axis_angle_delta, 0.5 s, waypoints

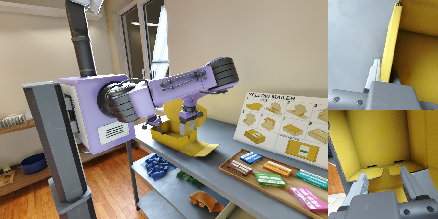R 475 -123 100, 1 15 -99, 100 0 1, 67. L 467 115 27, 42 4 -91, 2 -100 -3, 14. Base. Camera -154 -670 469, 63 73 -27, 74 -67 -8

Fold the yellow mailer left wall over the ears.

right position: 0.1 0.0 -0.2; rotation: -0.35 0.79 0.51 0.6
left position: 0.0 0.2 -2.0; rotation: 0.81 -0.41 0.43 1.1; gripper: 1.2
base: 0.0 0.0 0.1
